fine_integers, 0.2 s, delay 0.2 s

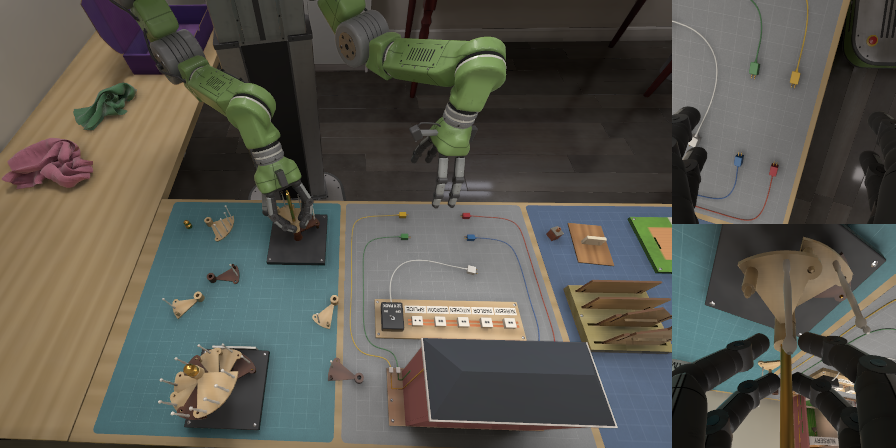R 477 27 102, 50 18 -85, -34 94 0, 22, tips 18 -19 147, 18 19 147, -18 11 146, -18 -11 146. L 438 348 139, 13 -16 -98, -99 -1 -13, 126, tips 18 74 147, 18 -74 147, -18 -74 147, -18 74 147. Base. Camera 901 72 734, -54 6 -84, 15 99 -3
47679,2685,10154,-4493,25474,1223,2167,1834,-1853,14661,1842,1914,14665,-1842,1103,14615,-1842,-1105,14623,43844,34847,13894,21927,-21984,3184,12610,1843,7399,14658,1842,-7409,14653,-1842,-7409,14653,-1842,7406,14654,0,0,0

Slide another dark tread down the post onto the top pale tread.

51146,3377,16164,-3139,25746,808,2705,1833,-2153,14661,1842,2134,14666,-1842,2091,14609,-1842,-2094,14617,43821,34867,13897,21934,-21992,3189,12610,1843,7402,14656,1842,-7410,14652,-1842,-7410,14652,-1842,7410,14652,-4,10,-1
